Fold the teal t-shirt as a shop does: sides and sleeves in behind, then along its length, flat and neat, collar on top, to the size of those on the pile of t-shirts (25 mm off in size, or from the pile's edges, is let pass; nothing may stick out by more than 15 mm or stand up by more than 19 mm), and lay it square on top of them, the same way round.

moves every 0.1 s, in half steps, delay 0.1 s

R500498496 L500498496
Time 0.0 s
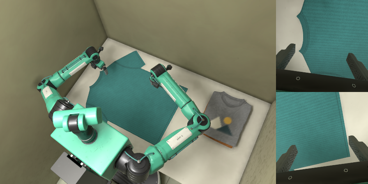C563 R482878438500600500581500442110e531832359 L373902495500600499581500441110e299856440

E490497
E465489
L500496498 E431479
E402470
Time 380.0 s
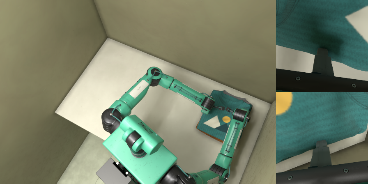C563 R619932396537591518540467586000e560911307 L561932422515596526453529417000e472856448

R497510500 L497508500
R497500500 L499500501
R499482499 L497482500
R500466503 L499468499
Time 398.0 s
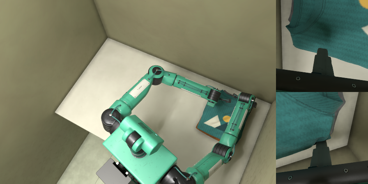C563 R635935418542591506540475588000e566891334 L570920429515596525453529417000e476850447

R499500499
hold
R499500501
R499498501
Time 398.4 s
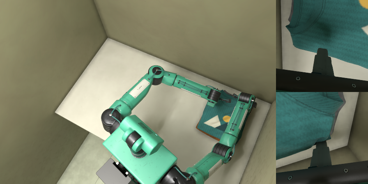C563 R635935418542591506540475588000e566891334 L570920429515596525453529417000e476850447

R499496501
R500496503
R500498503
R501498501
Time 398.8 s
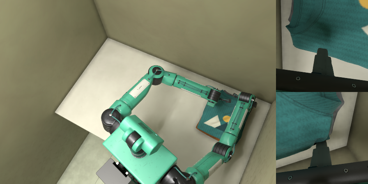C563 R636935418542591506540475588000e566890335 L570920429515596525453529417000e476850447

R503498503501500499500
R503498506
R503498506
R503496506
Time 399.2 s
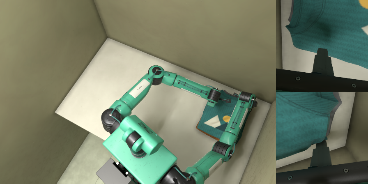C563 R637935420542590507540475588000e566889336 L570920429515596525453529417000e476850447

R504496507501500499500
R504496507
R506498506501500499500
R504498507501498499500
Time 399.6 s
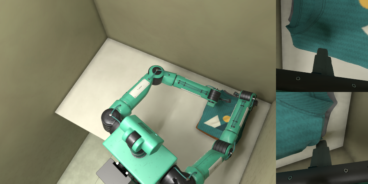C563 R638935421543590507540474588000e566887338 L570920429515596525453529417000e476850447

R503496503
R500496500
hold
hold
R497482497
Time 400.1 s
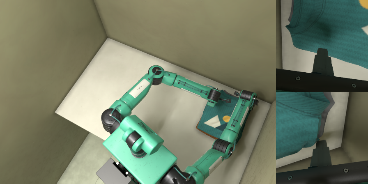C563 R639935422543590508539473588000e566885339 L570920429515596525453529417000e476850447

R497470497
R497464497
R494464497501500501500
R486462494504500504500
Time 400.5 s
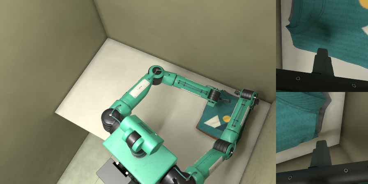C563 R639930422543590508539473588000e567885338 L570920429515596525453529417000e476850447

R476464490506500509500
R469470486507500513500
R463478480506500514500
R458484477508500514500
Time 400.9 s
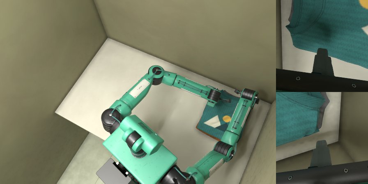C563 R635923420538592512541472587000e568888335 L570920429515596525453529417000e476850447

R451486476508500514500
R445490470508500514500
R444494468508500514500
R465496478504500510500
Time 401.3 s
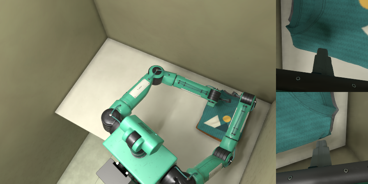C563 R624920415528594518544471585000e566896328 L570920429515596525453529417000e476850447

R487498493
hold
hold
R486498480e492514491 L486498480
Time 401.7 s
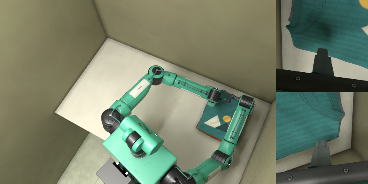C563 R620920412524595520545471584000e564899325 L570920429515596525453529417000e476850447

R475498460e486528474 L475498460
R472498454 L472496454
R475496457 L475496457e500498500
R485500476 L483500474
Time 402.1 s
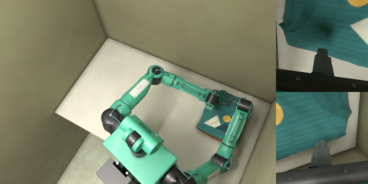C563 R616920406524595520545471584000e562904320 L566920423515596525453530417000e475850447

R494500491
hold
hold
hold
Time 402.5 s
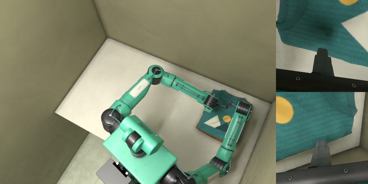C563 R614920402524595520545471584000e561906317 L565920420515596525453529417000e475850448

R497496500
L499498499
hold
hold
R479504490504498499500 L479506481
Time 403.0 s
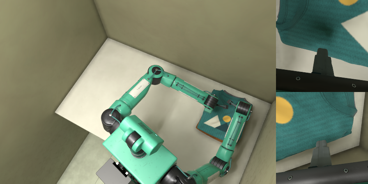C563 R614920402524595520545471584000e561905317 L565920420515596525453529417000e475850447

R458510480507498499500 L459514464503500500500
R454514478507500499500 L457516461
R461518483506500500500 L464518469501500499500
R470522487503500500500 L472522477
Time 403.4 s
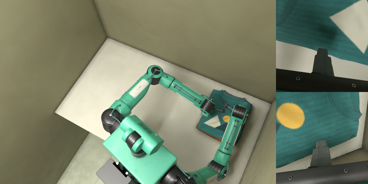C563 R608922399525594524544467583000e557911312 L559922414515595526453530417000e473851448

R482522490 L480524486
R487526493 L486526489
R492528494 L490528493e501512496
R496528496 L493528496
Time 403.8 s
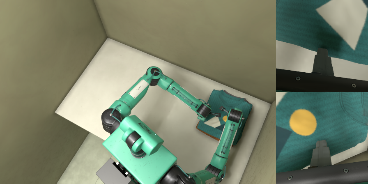C563 R603928397525594525544466583000e554915308 L554928410516595527453531417000e472855448

R497524497 L496524499
R496516499 L497518500
R497510497 L497512500
hold
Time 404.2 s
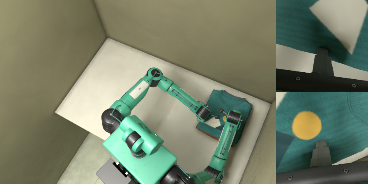C563 R603933397525594525544466583000e552916306 L553934410515595527453531417000e472858448

R499498499 L497498500
R499484499501500499500e497500506 L499486499
R497470497 L499472499
R497460494503500500500 L500460497
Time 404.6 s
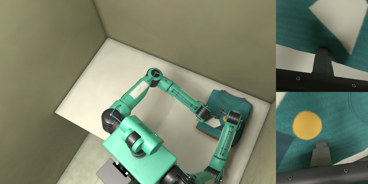C563 R603933396525593525544466583000e552916306 L553933410516595526453531417000e472857448

R499456490504500499500 L501456496
R499464482503500497500 L503462492
R496472473504498496500 L503472489
R495478460506498494500 L502478487
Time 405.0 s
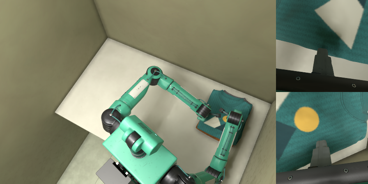C563 R603924394526593527544463582000e553916305 L554925409516595526453531417000e472853448

R495482449507500493500 L500480486
R493486436509500492500e484518438 L502484484
R492488435510498490500e479518433 L503488483
R493494459 L502492487
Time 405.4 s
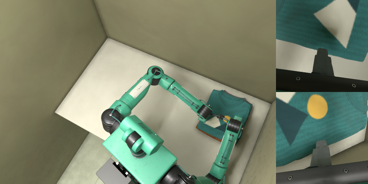C563 R602920383531589533541456580000e551919294 L555921406515595526453531417000e474852447

R496498487
hold
L497500503
hold
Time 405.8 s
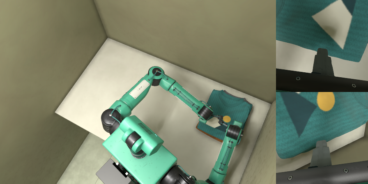C563 R601920378533588535539453579000e550920288 L555920404515595526453531417000e475852447

hold
R497498497
hold
hold
